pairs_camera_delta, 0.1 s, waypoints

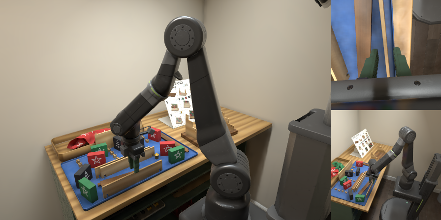R -127 237 876, 3 93 37, 61 28 -75, 26. Base. Camera 618, -2 -93 -36

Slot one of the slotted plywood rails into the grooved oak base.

position x=+0 y=+23 z=+9 rotation rx=+0.0 ry=-0.1 rz=+0.0 | base forward=+1 left=+1 turn_left=+0.0
